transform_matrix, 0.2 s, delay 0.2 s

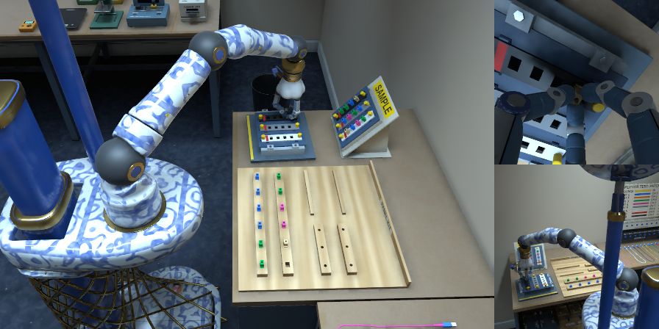R 492 435 65, -2 4 -100, 100 2 -2, 7, tips 0 -10 145, 11 7 146, -11 5 146. Base. Camera 349 -694 962, 0 70 -71, 100 -1 -1
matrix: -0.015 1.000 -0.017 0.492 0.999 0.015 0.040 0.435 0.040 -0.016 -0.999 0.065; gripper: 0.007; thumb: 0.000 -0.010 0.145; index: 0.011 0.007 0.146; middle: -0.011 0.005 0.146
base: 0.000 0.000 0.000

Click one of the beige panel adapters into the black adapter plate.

matrix: -0.014 1.000 -0.021 0.492 0.999 0.015 0.036 0.436 0.036 -0.020 -0.999 0.068; gripper: 0.000; index: 0.010 0.006 0.145; middle: -0.009 0.004 0.146
